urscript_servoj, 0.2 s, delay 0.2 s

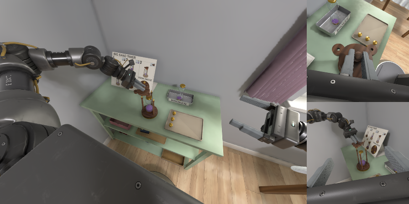R joints 32 45 -7 137 -54 10 -99, 426 -134 1184, 25 97 -7, 97 -24 8, 110. L joints 109 71 -116 115 -33 18 -104, 512 296 1052, 31 -69 -66, -91 -41 0, 16. Torso joints 760. Camera 120 35 1454, 59 29 -75, 44 -90 0
servoj([0.5586, 0.7873, -0.1140, 2.3968, -0.9351, 0.1781, -1.7365]) # right
rq_move(0) # right
servoj([1.8964, 1.2386, -2.0224, 2.0153, -0.5755, 0.3135, -1.8089]) # left
rq_move(217) # left
set_torso([0.760])

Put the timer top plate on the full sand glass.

servoj([0.5587, 0.7874, -0.1140, 2.3979, -0.9351, 0.1774, -1.7358]) # right
servoj([1.8632, 1.2460, -2.0344, 1.9840, -0.5607, 0.3389, -1.8680]) # left
rq_move(255) # left
